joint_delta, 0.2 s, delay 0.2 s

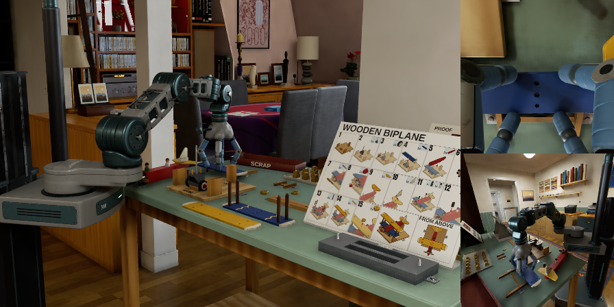R joints -6 -66 55 50 0 75 -28, 389 514 44, 0 0 -100, -16 99 0, 70, tips 0 -45 157, 48 0 157, 0 44 157, -45 0 157. Torso joints 552. Base. Camera 850 -1364 470, -21 96 -20, 98 22 0

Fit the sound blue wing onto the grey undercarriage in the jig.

R472534422474506605487485t500511497i488500497m500486496r515500496 B500500500
